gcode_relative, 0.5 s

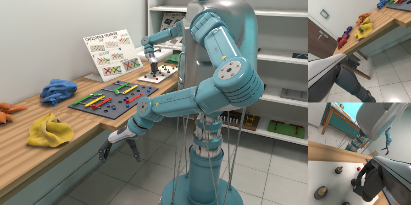R 298 -514 31, -3 10 -99, -29 95 11, 0, tips 18 36 106, 19 52 108, 6 44 66. L 348 400 28, 0 0 -100, -100 0 0, 96, tips 15 12 123, 21 -106 124, 4 -106 125. Base. Camera 185 1133 569, 6 -91 -41, -100 -7 0

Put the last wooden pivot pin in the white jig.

T1 G91 G1 X-0.3 Y0.5 Z-11.1 A-0.2 B-0.2 C0.0 S0.0
